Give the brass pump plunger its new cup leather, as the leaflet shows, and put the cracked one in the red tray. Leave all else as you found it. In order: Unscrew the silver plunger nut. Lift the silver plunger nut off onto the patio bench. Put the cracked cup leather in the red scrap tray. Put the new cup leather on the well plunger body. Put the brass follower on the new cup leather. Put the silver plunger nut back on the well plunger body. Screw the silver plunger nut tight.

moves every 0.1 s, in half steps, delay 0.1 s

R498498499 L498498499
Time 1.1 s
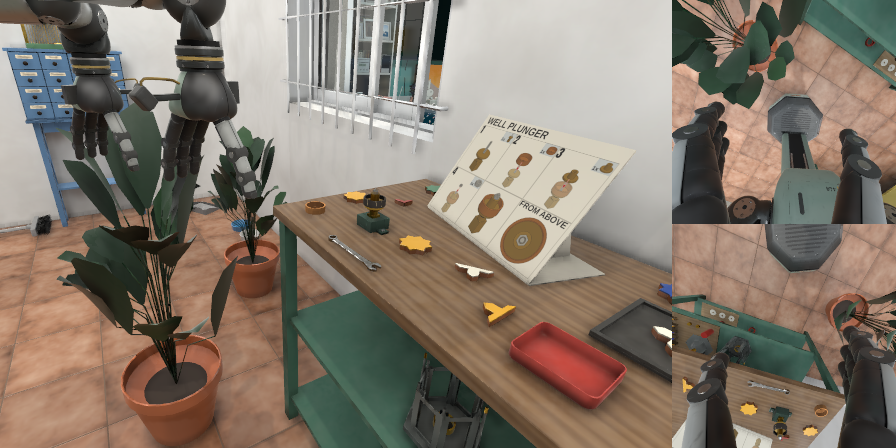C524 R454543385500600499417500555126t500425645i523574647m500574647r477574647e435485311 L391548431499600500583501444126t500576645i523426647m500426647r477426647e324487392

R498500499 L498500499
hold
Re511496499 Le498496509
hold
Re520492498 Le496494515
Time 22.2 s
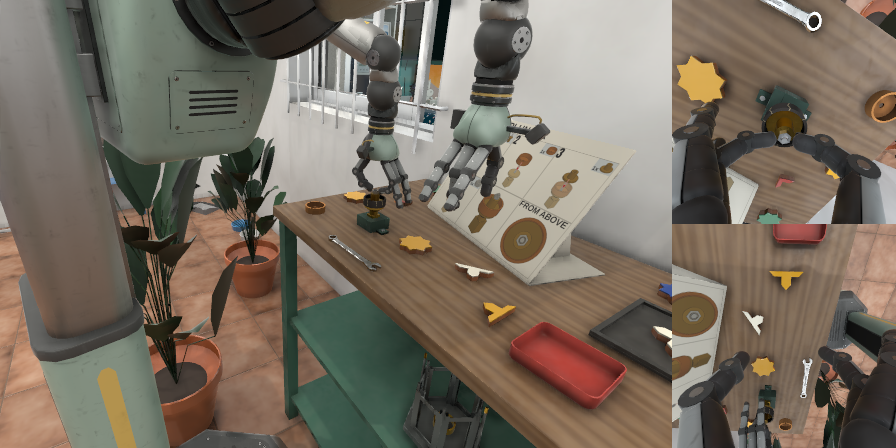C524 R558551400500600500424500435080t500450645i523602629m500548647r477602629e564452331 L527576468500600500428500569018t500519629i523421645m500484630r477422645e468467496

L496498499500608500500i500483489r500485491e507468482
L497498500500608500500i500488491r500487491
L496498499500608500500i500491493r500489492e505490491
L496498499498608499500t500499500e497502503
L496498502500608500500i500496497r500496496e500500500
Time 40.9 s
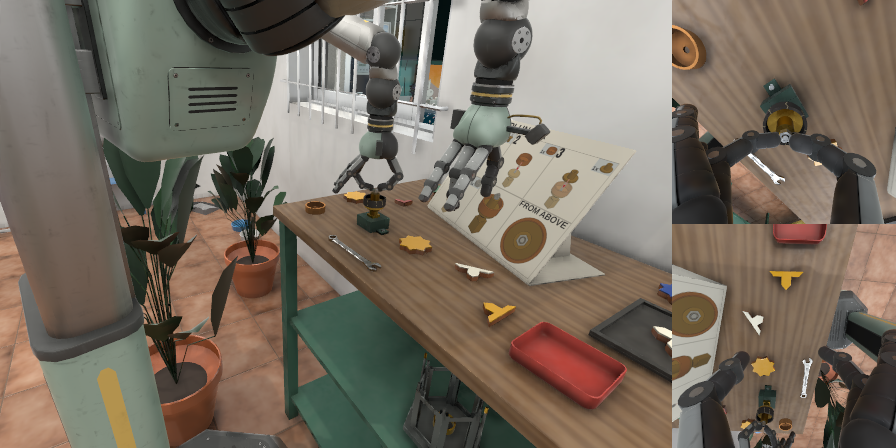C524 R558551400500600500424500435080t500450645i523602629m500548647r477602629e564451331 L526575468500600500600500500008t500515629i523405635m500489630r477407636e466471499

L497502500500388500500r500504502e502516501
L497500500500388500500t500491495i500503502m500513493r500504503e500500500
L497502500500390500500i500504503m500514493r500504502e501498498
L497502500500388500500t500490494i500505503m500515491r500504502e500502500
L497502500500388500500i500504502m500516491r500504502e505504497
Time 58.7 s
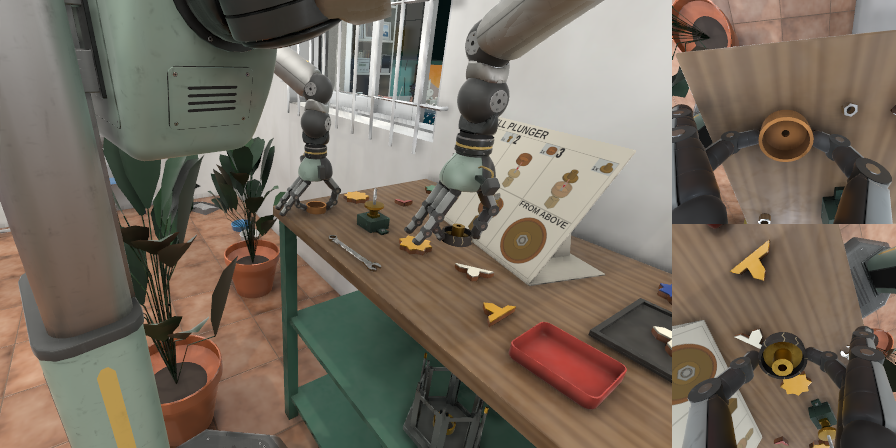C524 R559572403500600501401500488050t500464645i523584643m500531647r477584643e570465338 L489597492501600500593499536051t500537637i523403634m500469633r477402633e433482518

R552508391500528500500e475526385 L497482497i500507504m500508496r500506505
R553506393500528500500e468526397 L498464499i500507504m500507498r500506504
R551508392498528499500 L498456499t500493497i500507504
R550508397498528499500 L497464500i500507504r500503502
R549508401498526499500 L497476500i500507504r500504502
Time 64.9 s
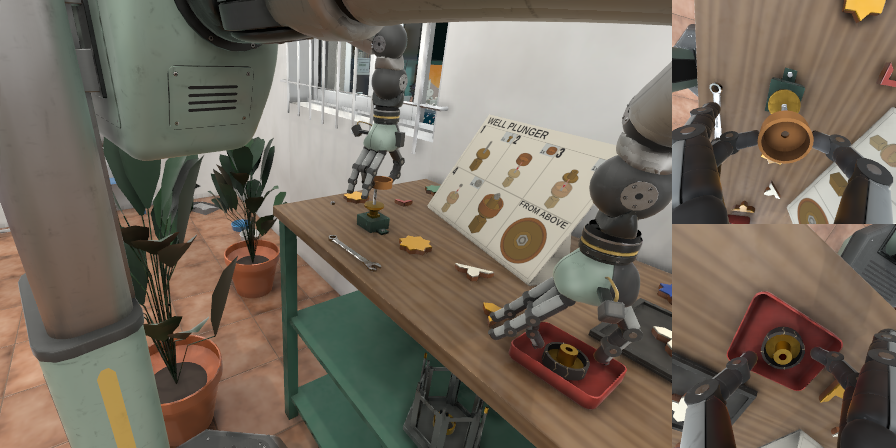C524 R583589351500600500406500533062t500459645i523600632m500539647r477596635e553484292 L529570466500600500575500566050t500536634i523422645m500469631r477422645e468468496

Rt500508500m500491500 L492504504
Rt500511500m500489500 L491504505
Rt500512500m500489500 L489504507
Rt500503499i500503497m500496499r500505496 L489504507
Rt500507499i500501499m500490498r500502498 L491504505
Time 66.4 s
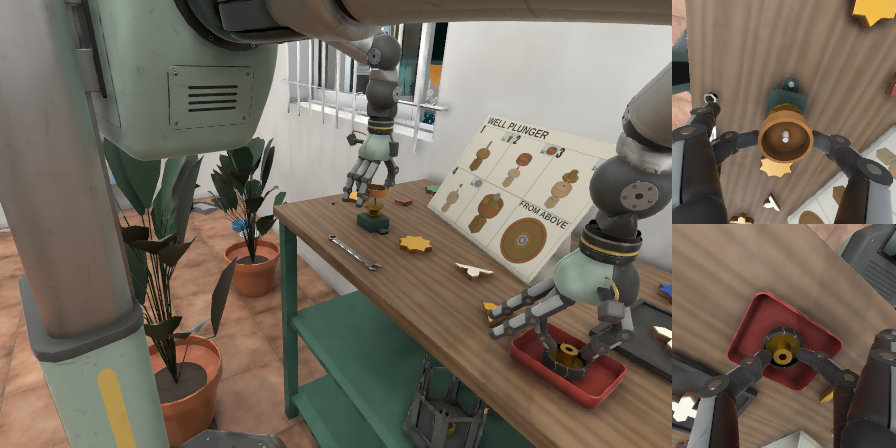C524 R583589351500600500406500533029t500476645i523601631m500522646r477601631e553484292 L526576468500600500575500566050t500536634i523422645m500469631r477422645e466471498

L496510499
Rr500503497 L497510500
L497508500
L497508500
L497510500
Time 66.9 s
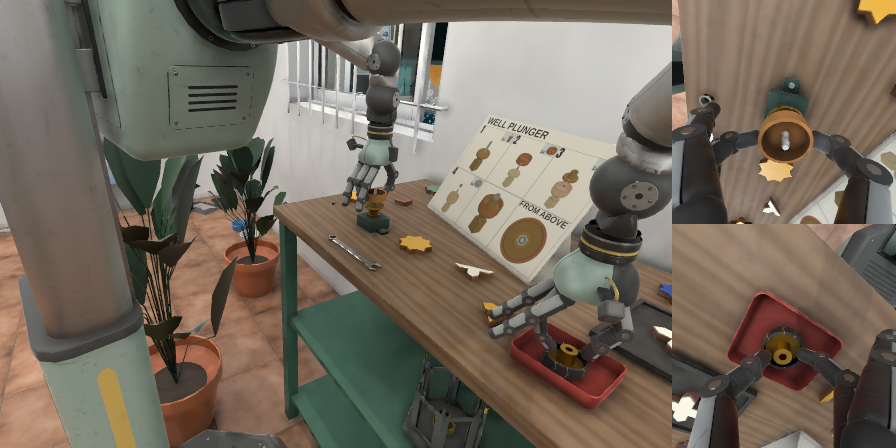C524 R583589351500600500406500533030t500475645i523601631m500523646r477600631e553484292 L526579468500600500575500566050t500536634i523422645m500469631r477422645e467473498

L497510500
L497508500
L497508500
L496510499
L496508499
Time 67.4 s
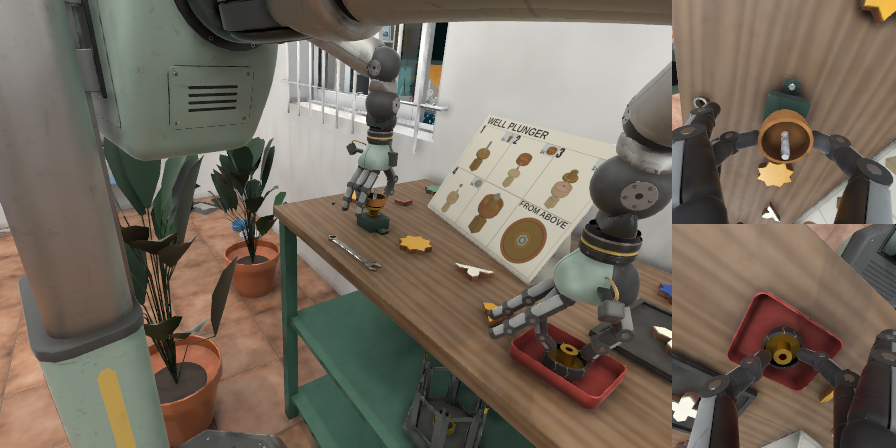C524 R583589351500600500406500533030t500475645i523601631m500523646r477600631e553484292 L526582468500600500575500566050t500536634i523422645m500469631r477422645e467475498

L497508500
L497498500
hold
hold
hold
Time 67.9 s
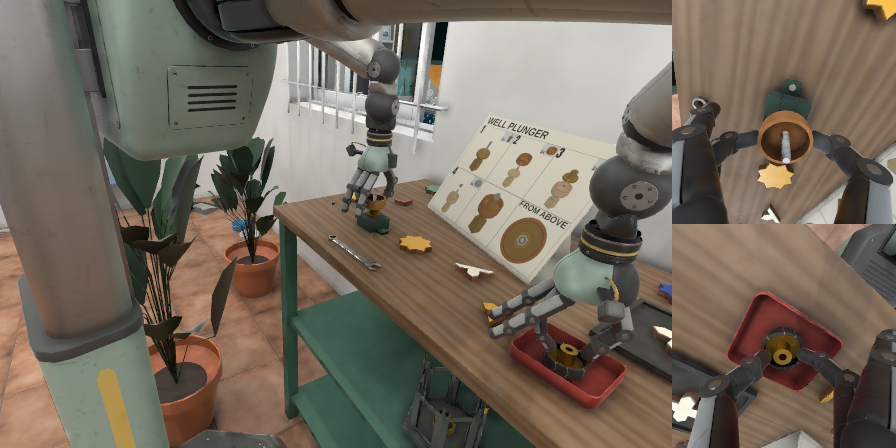C524 R583589351500600500406500533030t500475645i523601631m500523646r477600631e553484292 L526583468500600500575500566050t500536634i523422645m500468631r477422645e467476498

hold
hold
R499502502t500504500i500502498m500497500r500503498 Lt500496499m500505500
R500506503t500505500m500495500 Lt500499500m500501500
R500504503t500506500 Lt500501501m500500501
Rt500505500m500495500 L497498500m500500501
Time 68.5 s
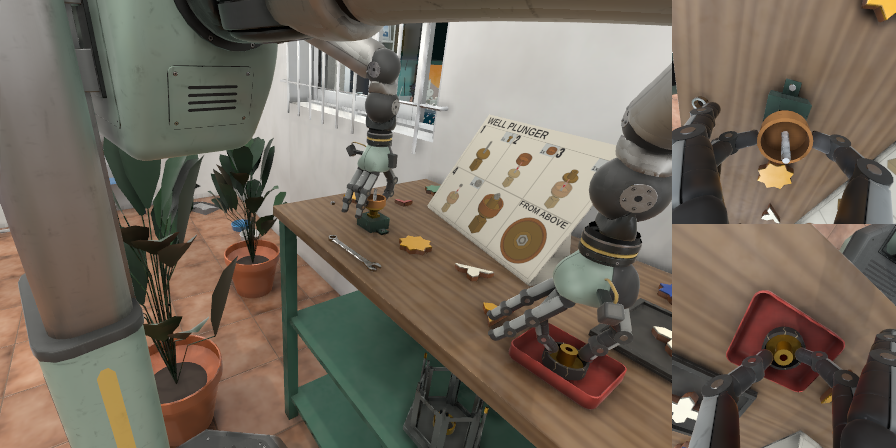C524 R584590352501600500406500533024t500479645i523600631m500520646r477602630e554484293 L526583468500600500575500566051t500536634i523422645m500467631r477422645e467476498

Rt500505500m500495500 L497490500t500502502m500499502
Rt500500499m500498500 L497478500t500502503m500499503
Rt500503498i500502498m500495498r500499501 L497468500t500506506m500496507
Rt500507497i500499501m500491496r500495504 L494466501500498500500t500503504i500488494m500495507r500488494
Rt500510497i500496504m500487495r500494505 L486478514500488500500t500501502i500483491r500483491
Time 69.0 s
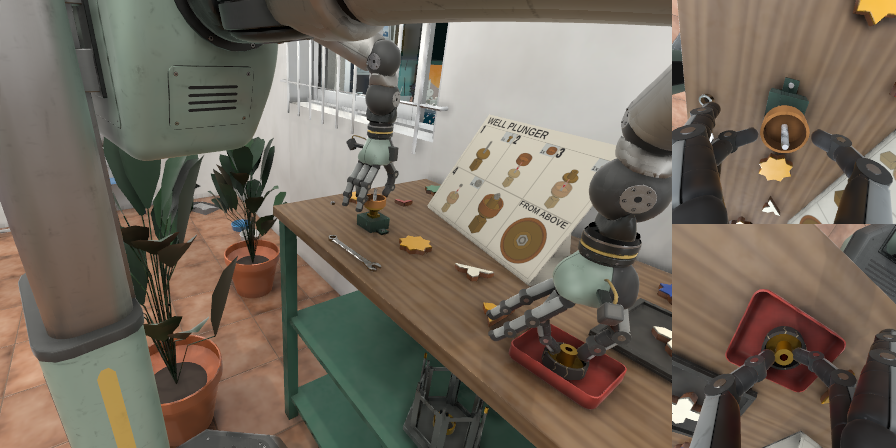C524 R584590352500600500406500533018t500481645i523600632m500517646r477602630e554484293 L526578468500600500575500566061t500541639i523422645m500463638r477422645e467473499

R497496500t500509497i500493505r500494505 L474494533500474500500t500499499i500484490r500484490
R496486502i500493505r500494505 L455504562500454500500i500489492r500488492
R496474502i500493505r500493505 L438506586498434499500i500496497r500491493
R496464502i500493504r500493505 L427506600498420499500i500496496r500493495
R496458499i500493504r500493504 L423506605499416502500i500496497e415510547
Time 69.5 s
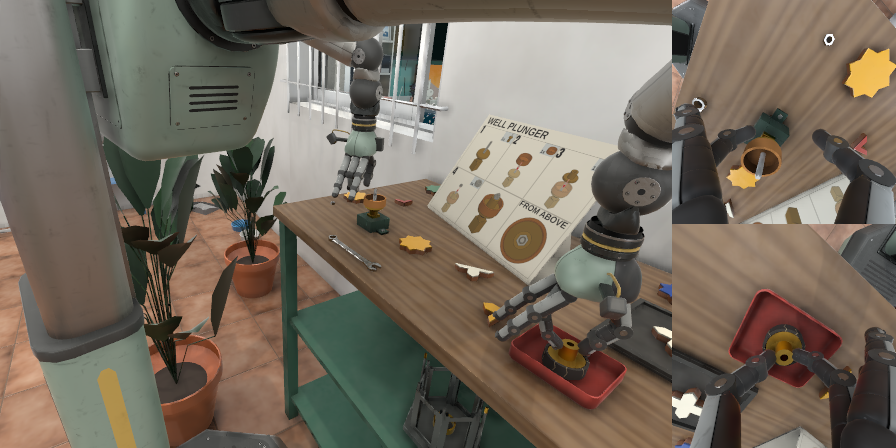C524 R584587352500600500406500533016t500482644i523591639m500516646r477592638e553484292 L516577484501600500541500591063t500541640i523404635m500461641r477400631e455474508

R497462497i500494504r500493504 L432506594500426500500i500496497
R498474499i500493504r500493504 L446504577500440500500r500498498
R498486499i500495502r500493504 L460504553500456500500i500496496
Ri500499501 L475502534502472501500i500496497
Ri500498500 L487500516502488501500
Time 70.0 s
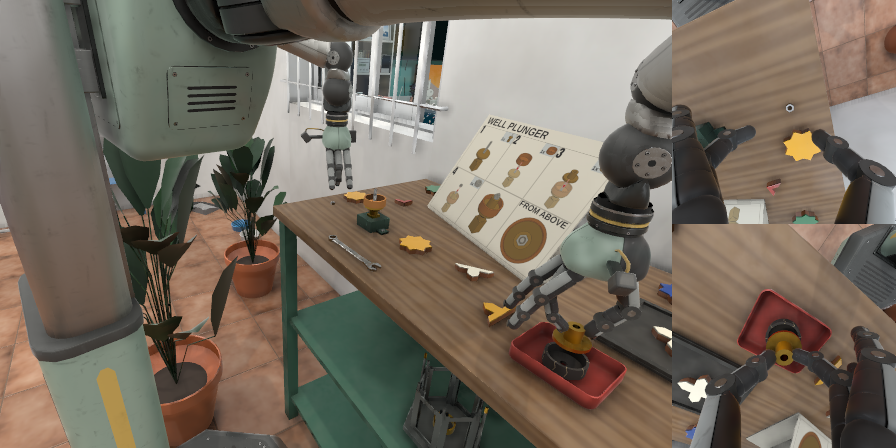C524 R584580352500600500406500533016t500482644i523580644m500516646r477582644e552483290 L502579505501600500484500599062t500541639i523400631m500461641r477399631e435477518

hold
R497498500i500499500r500499500 L497498500500500500500
Ri500499501
R496496502r500499500 L497500500t500499498m500502498r500498498
R489494514500496500500 L497514500t500495493m500505493
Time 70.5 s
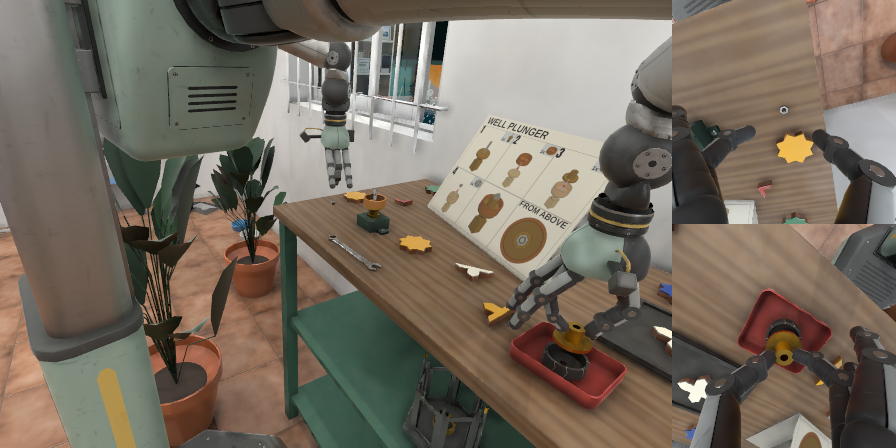C524 R584580352500600500406500533016t500482644i523579645m500516646r477579645e552483290 L501579506500600500481500598062t500541639i523398629m500461641r477399631e434477518

R482492532500492500500 L497530500t500492490m500508490
R469488557500486500500 L497548500t500490492m500509493
R456484583500480500500 L497558500m500510496
R448480599500476500500e547476582 L497550500t500495498m500503499
R443478606500474500500e548472593 L496530502t500497500m500504500
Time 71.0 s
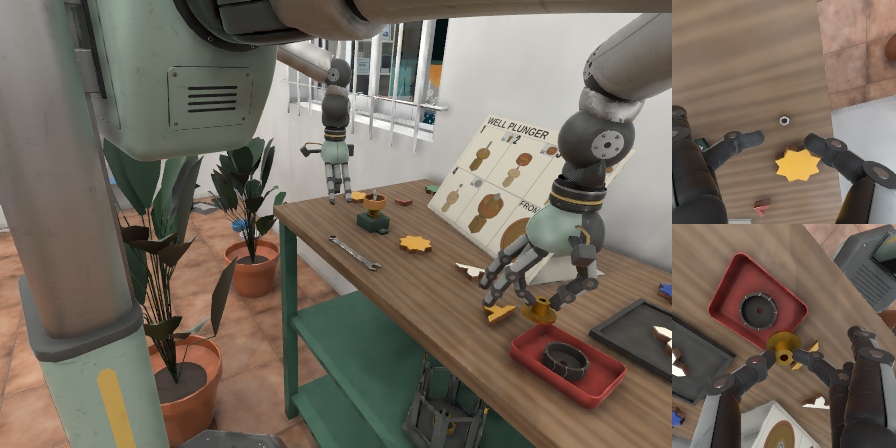C524 R576578367500600500402500520016t500482644i523578645m500516646r477579645e557481298 L501590506500600500481500598038t500530628i523398629m500473631r477400631e436483518

R442478607500472500500e545472603 L497512500t500497501m500503500
R440480609500472500500 Lt500502503m500504500r500498498
R440478609500472500500 L497498497t500497501m500502500r500497497
R440478609500472500500
R442480610500472500500e512474628
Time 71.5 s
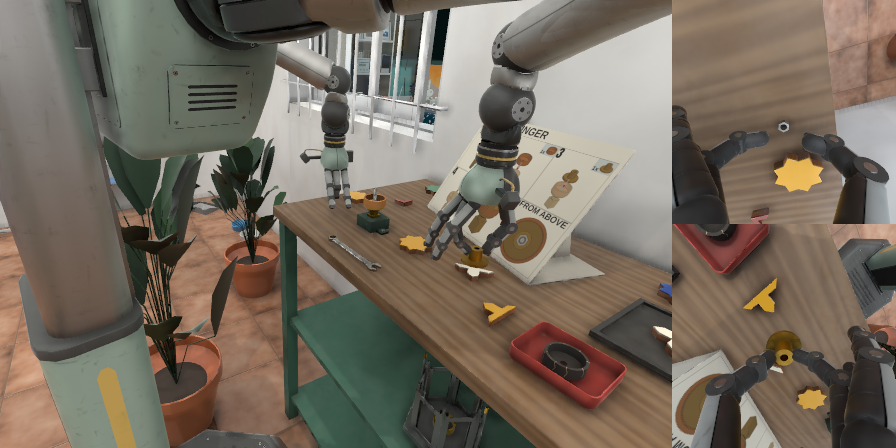C524 R561573397501600500400500494016t500482644i523578645m500516646r477579645e569474327 L501593506500600500481500598032t500527630i523398629m500477631r477400631e437485517

R442480610502472501500e501460627
R443478608503472500500e489466625
R443478608501472498500e483478620
R443478608500472500500e472490624
R442478607500474500500e464492618
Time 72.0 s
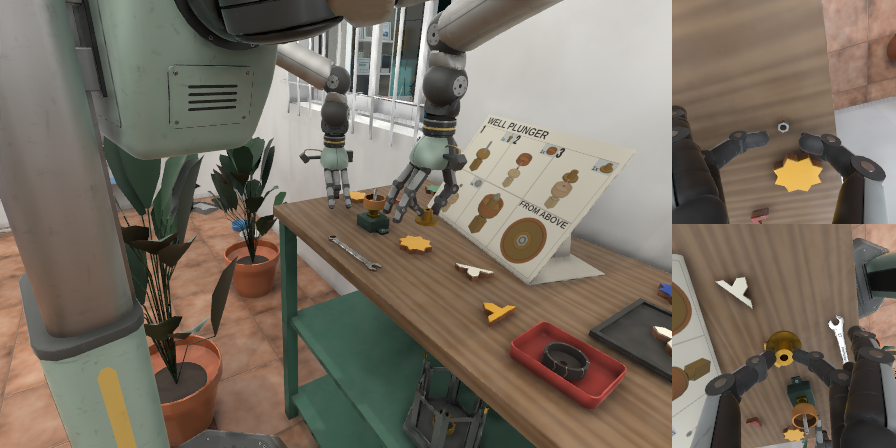C524 R546568428501600500405501467016t500482644i523578645m500516646r477579645e569466361 L501593506500600500481500598030t500525629i523398629m500477631r477400631e436485517

R442480607500474500500e456490611
R443480608502472501500e448488605
R443478608503472500500
R447480601501474498500
R454486586501478498500
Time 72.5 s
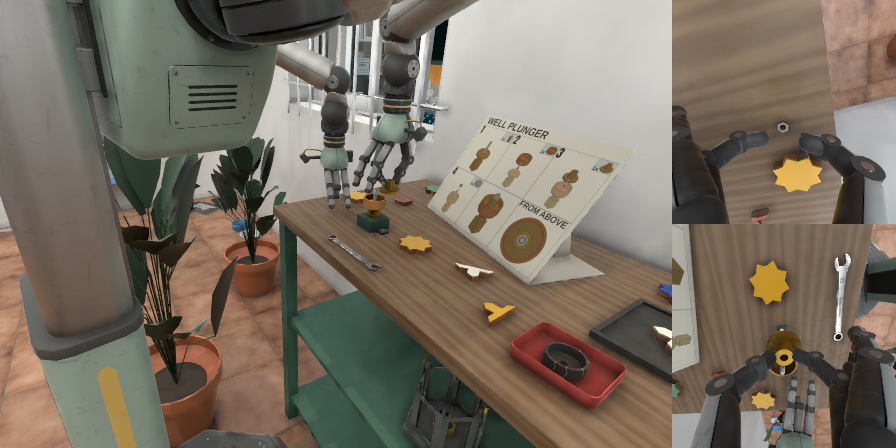C524 R530563459500600500417500444016t500482644i523578645m500516646r477579645e556463391 L501593506500600500481500598030t500525629i523398629m500477631r477400631e436485517

R463492568502482501500
R480506538502488501500
R494516513
R500514500
hold
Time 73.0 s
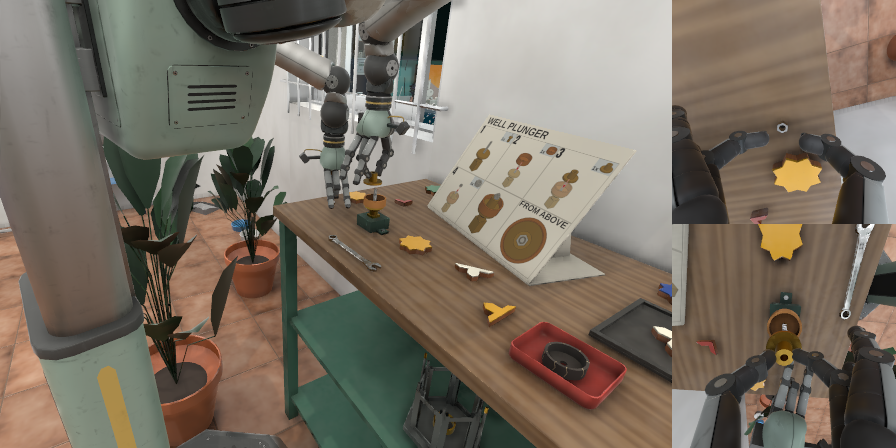C524 R524564472500600500424500435016t500482644i523578645m500516646r477579645e546465406 L501593506500600500481500598030t500525629i523398629m500477631r477400631e436485517

R498498496501500498500
hold
hold
hold
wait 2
R501496496 L501498496
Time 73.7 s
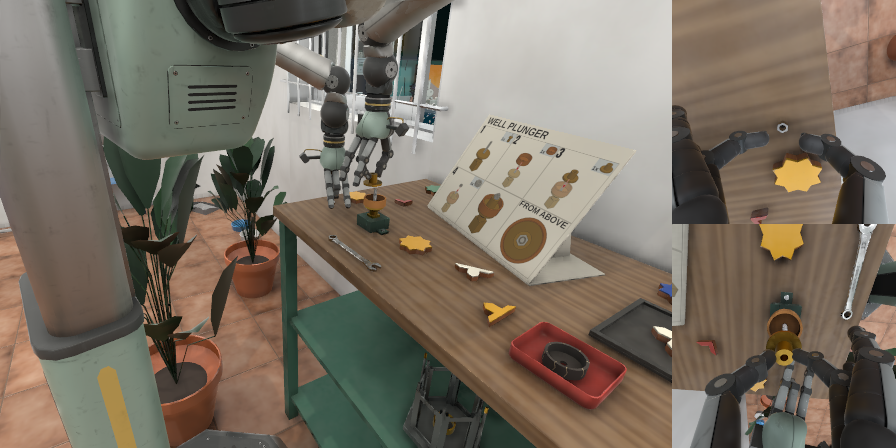C524 R524564472501600500424501435016t500482644i523578645m500516646r477579645e545465406 L501593506500600500481500598030t500525629i523398629m500477631r477400631e436485517

R502498494 L502498494
R502498494
hold
hold
hold
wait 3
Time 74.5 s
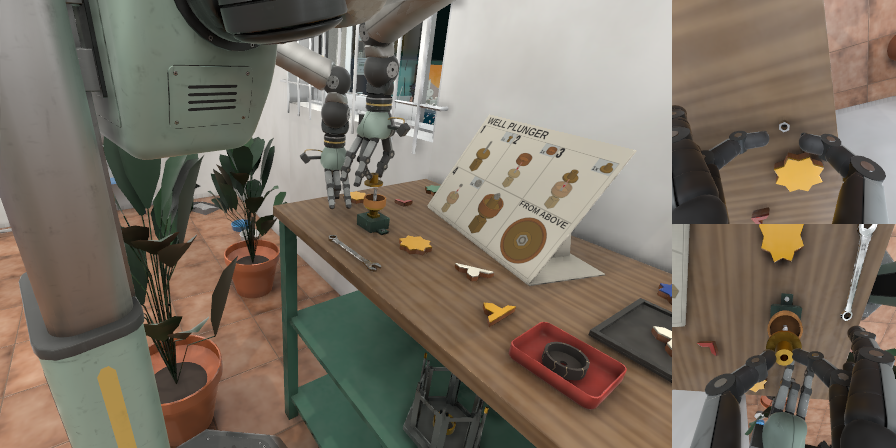C524 R524564471501600500424501435016t500482644i523578645m500516646r477579645e546465405 L501593506500600500481500598030t500525629i523398629m500477631r477400631e437485517

R499498494
R502500491
R503502490
R503504490
R503504490
R503504490
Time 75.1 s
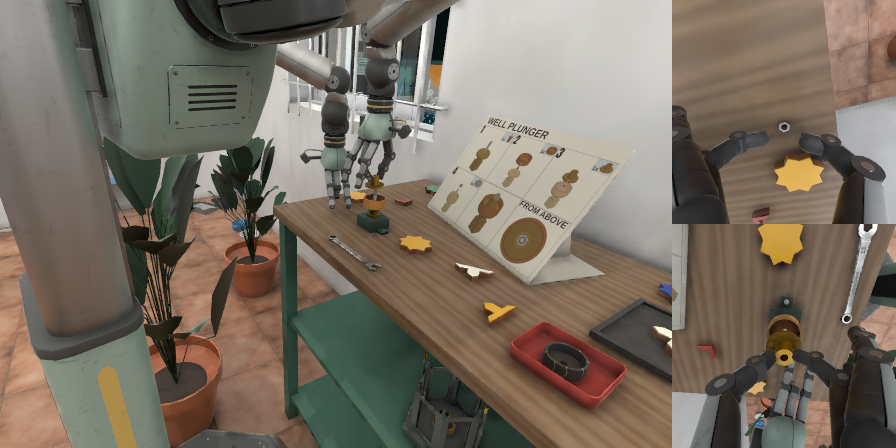C524 R525565470501600500424501435016t500482644i523578645m500516646r477579645e547465404 L501593506500600500481500598030t500525629i523398629m500477631r477400631e437485517

R502506491
R501508493
R499508494
R501508496
R500508497
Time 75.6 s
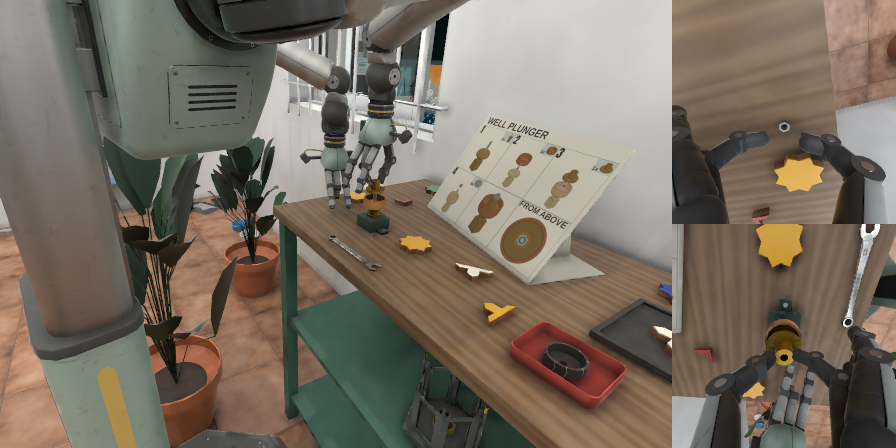C524 R525568469501600500424501435016t500482644i523578645m500516646r477579645e548467404 L501593506500600500481500598030t500525629i523398629m500477631r477400631e437485517

R500508497
R500506497
R501506496
R501508496
R500508497
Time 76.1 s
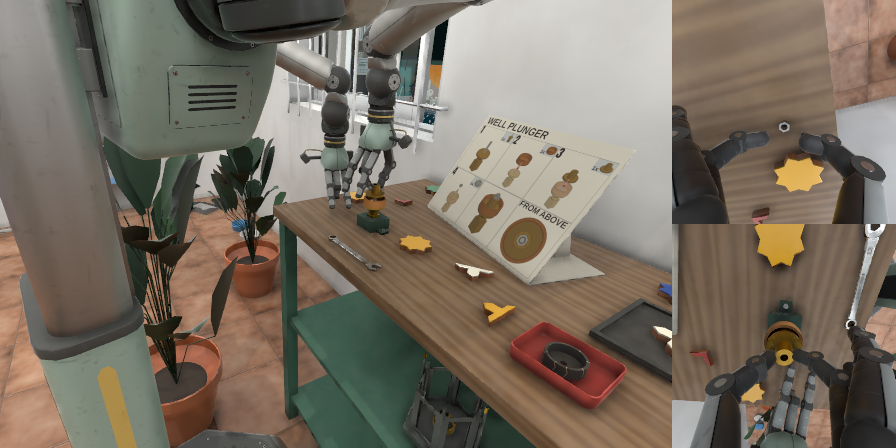C524 R526571469501600500424501435016t500482644i523578645m500516646r477579645e548468404 L501593506500600500481500598030t500525629i523398629m500477631r477400631e437485517

R500508497
R500508497
R500508497
R498508496
R500508497
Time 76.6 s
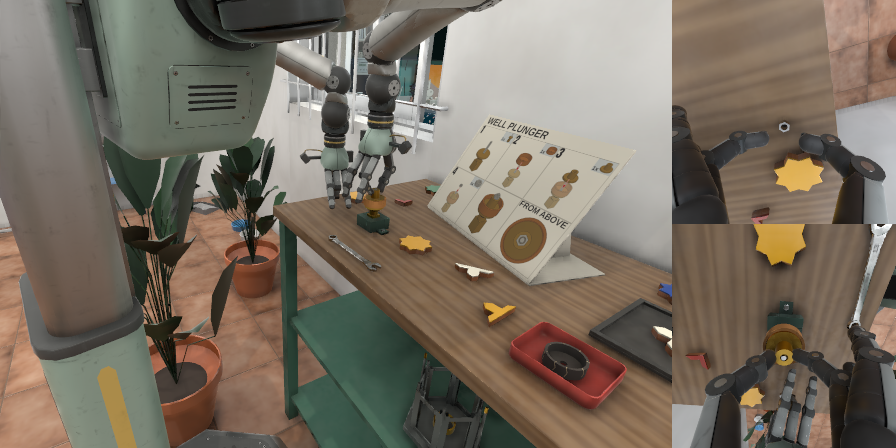C524 R526574469501600500424501435016t500482644i523578645m500516646r477579645e548470405 L501593506500600500481500598030t500525629i523398629m500477631r477400631e437485517

R500506497
R500506497
R501508496
R501508496
R500508497
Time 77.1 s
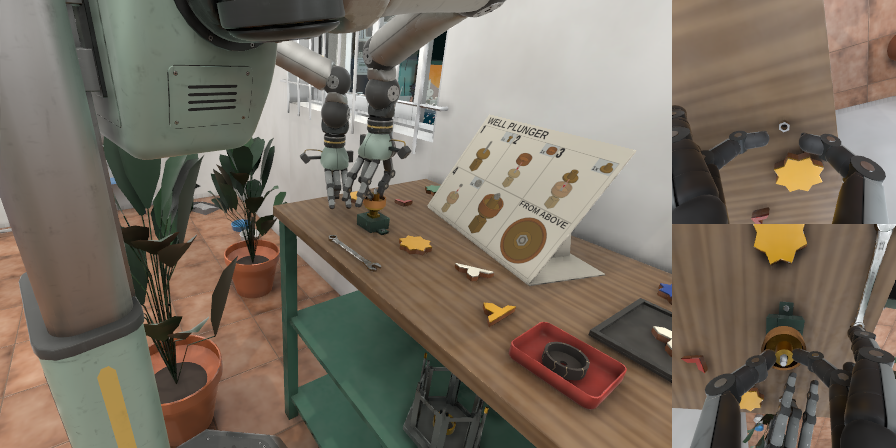C524 R526576469501600500424501435016t500482644i523578645m500516646r477579645e548472405 L501593506500600500481500598030t500525629i523398629m500477631r477400631e437485517

R500498497
hold
hold
hold
hold
hold
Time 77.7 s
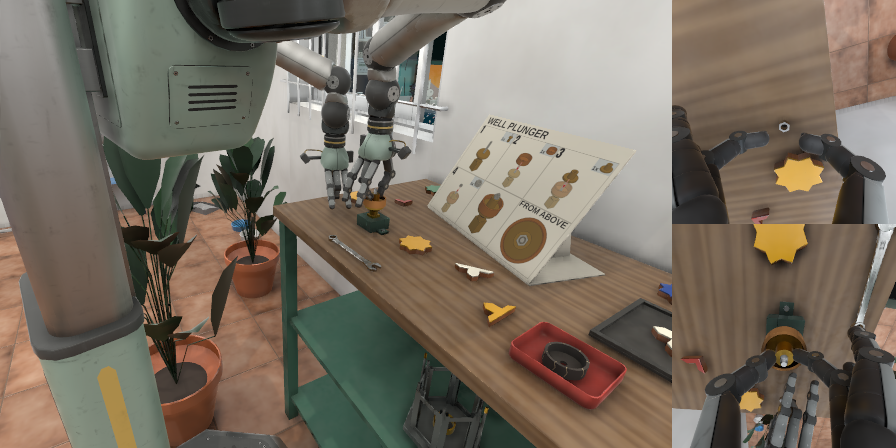C524 R526576469501600500424501435016t500483644i523578645m500516646r477579645e548472405 L501593506500600500481500598030t500525629i523398629m500477631r477400631e437485517

hold
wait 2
Rt500503499m500493498 L500510497t500498500m500504500r500498498
Rt500499500m500499500 L501524496t500497500m500505500
Rm500501500 L501528496t500496500m500505500
L501522498t500496500m500505500r500497497
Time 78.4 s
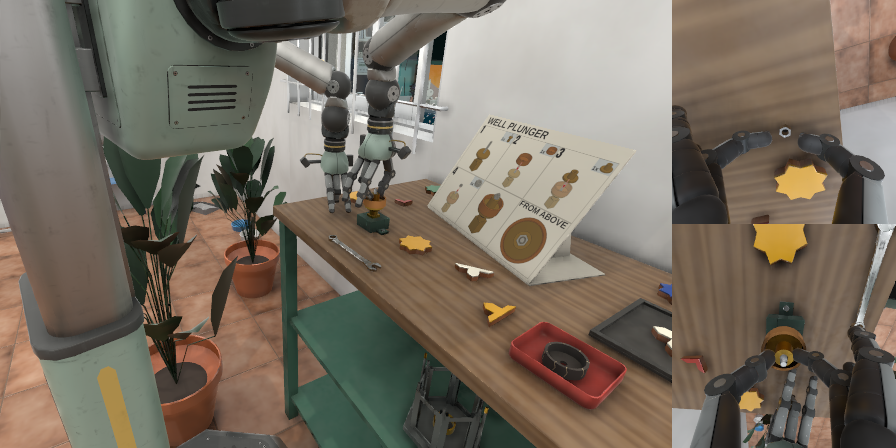C524 R526576469501600500424501435018t500481645i523578645m500517646r477579645e548472405 L501597506500600500481500598025t500523629i523398629m500481631r477401632e438487517

R498490496t500499500m500501500 L500512497t500496500m500505500
R498478496m500501500 Lm500505500
R500468497t500495500i500502499m500505500r500502499 Lt500496499m500505500
R499464494t500495500i500513493m500505500r500512493 Lt500496499m500505500
R505474484t500495500i500517489r500516491 Lt500496500m500505500
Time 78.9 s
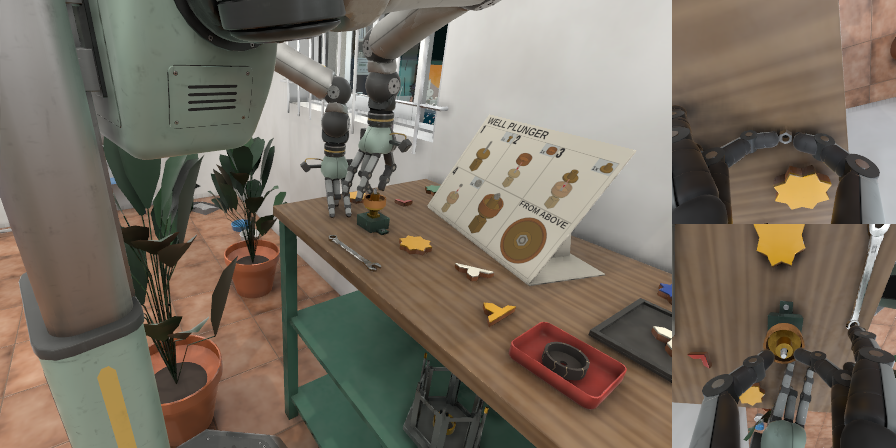C524 R526571469501600500424501435025t500478645i523579645m500520646r477580644e548470404 L501599506500600500481500598013t500518629i523398629m500488631r477401632e438489517

R514486467i500516489m500502500r500516490 Lt500496500m500505500
R528486440i500511492r500513491 L500498497t500500499m500501499
R540482419i500509493m500501500 Lt500499498i500502502m500504497r500498498
R548478400r500505496 Lt500497497i500506505m500507495r500501501
R551476392499500502500r500502498e551480402 L500496497r500504504
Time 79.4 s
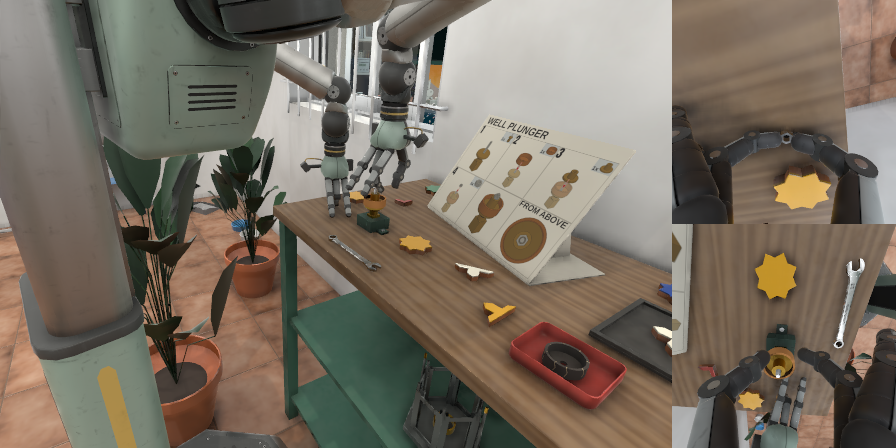C524 R533566454501600501424501435031t500475645i523600631m500523646r477601631e556466393 L501599506500600500481500598008t500517629i523398630m500491630r477401633e438489517

R551474392e542476397 L500484497t500497499i500506505m500505498
R551476389i500501499r500501499e537482391 L498472499i500506505
R550476391r500503497e531488386 L498466499t500496499i500506504m500506498r500504503
R552474391r500503497e522490381 L498468496t500495498i500503502m500507497r500506504
R551476392e512492384 L500482497t500494497i500503502m500508496r500506504
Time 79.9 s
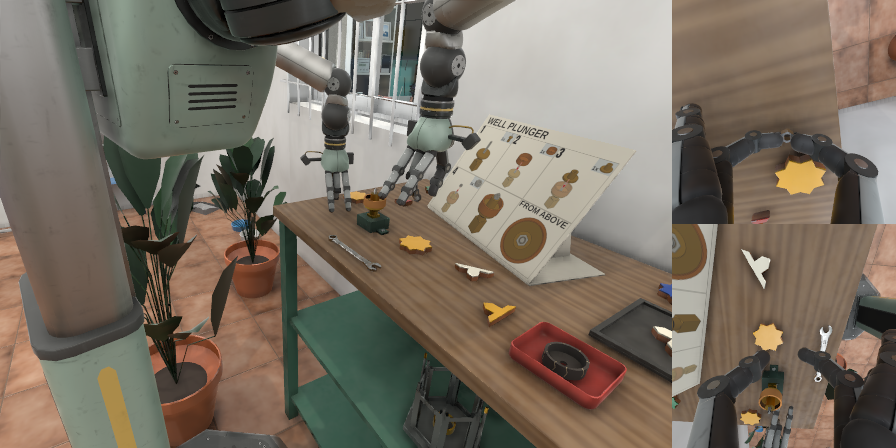C524 R547560425500600501424501435032t500475645i523602629m500524646r477601631e567461362 L501594506500600500481500598007t500516629i523408638m500491630r477407637e437486517

R547478397e499480393 L498494499i500506503r500505503
R540480412r500503497e492480408 Li500506504m500509495r500505503
R533482431e492494424 Li500506503r500505503
R521488452e495504452 Li500505503r500505503
R511492470e497502472
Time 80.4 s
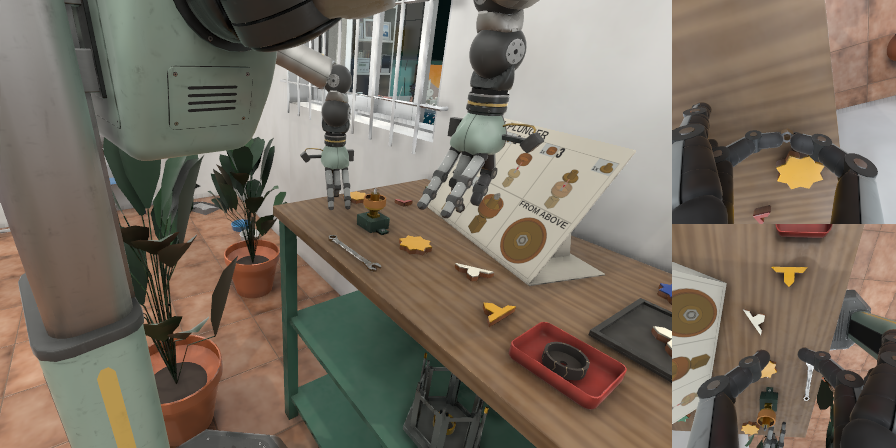C524 R558555402500600501424501435032t500475645i523603629m500524646r477600631e567457333 L501592505500600500481500598007t500516629i523414642m500491631r477414642e437485517

R506496487 Lt500494497i500504502
hold
hold
hold
Li500502500r500501500
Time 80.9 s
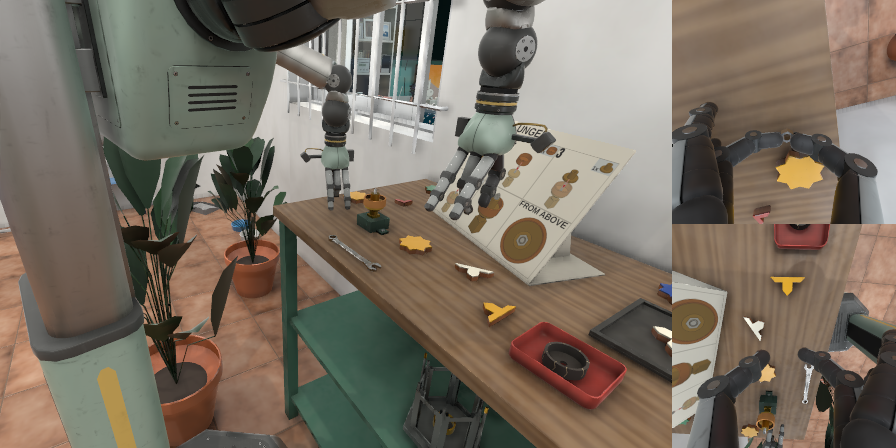C524 R560554398500600500424500435032t500475645i523603629m500524646r477600631e566458329 L501592506500600500481500598007t500516629i523420644m500491631r477417643e437485517

hold
L497498500
R496498502 Lr500503501
L497498500
hold
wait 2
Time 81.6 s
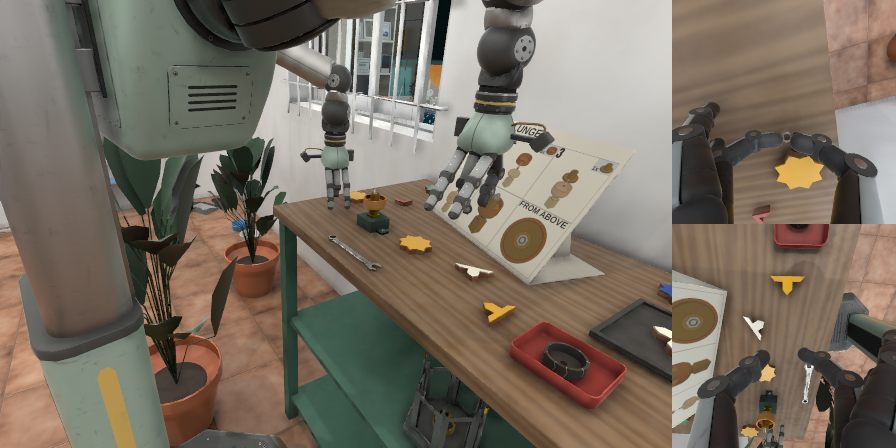C524 R560554398501600500424500435032t500475645i523603629m500524646r477600631e566458329 L501592506500600500481500598007t500516629i523422644m500491631r477421645e437485517

L498484499
L498466496500498500500
L500442484500486500500
L501424467500470500500
L506428438500444500500e511476496
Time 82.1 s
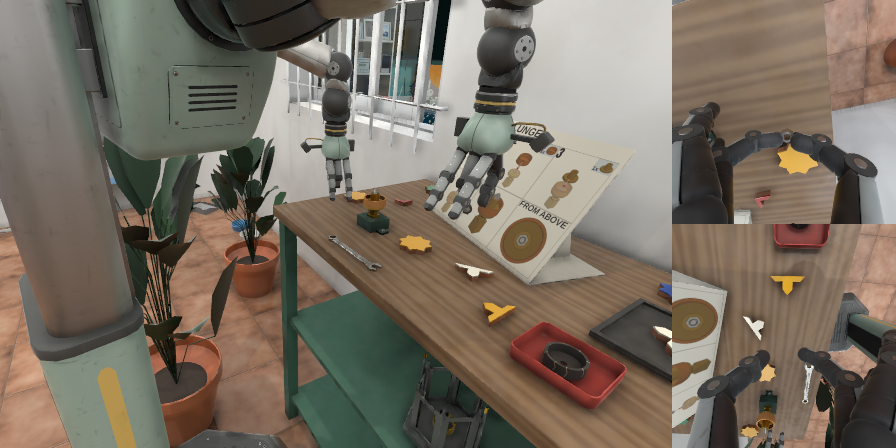C524 R560554398501600500424500435032t500475645i523603629m500524646r477600631e566458329 L502583503500600500474500596007t500516629i523422644m500491631r477421645e435482518

L511442414500420500500e530482488
L520450408499410502500e545488482
L531454414499408502500e554472477
L545456426499406502500e567446464
L558452434500400500500e578424448
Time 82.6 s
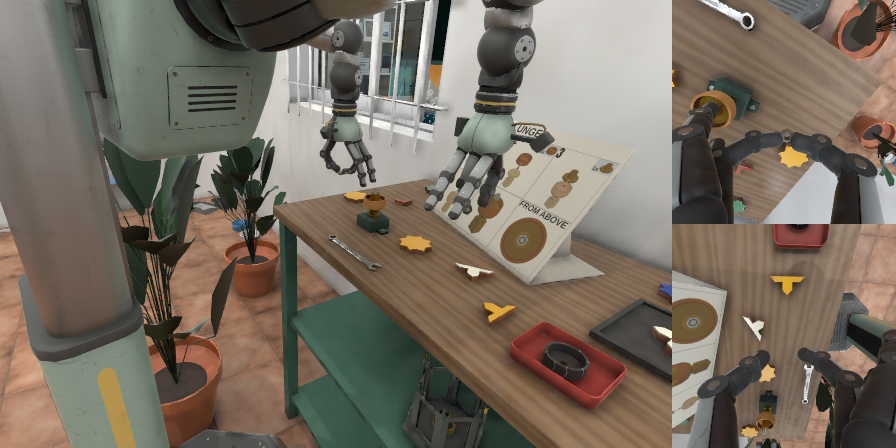C524 R560554398501600500424500435032t500475645i523603629m500524646r477600631e566458329 L507568481500600500414500551007t500516629i523422644m500491631r477421645e443475514

L570456446500400500500e576422438
L576462456498404499500e571458441
L564492469498424499500e557502458
L538534482498452499500
L515546494498476499500
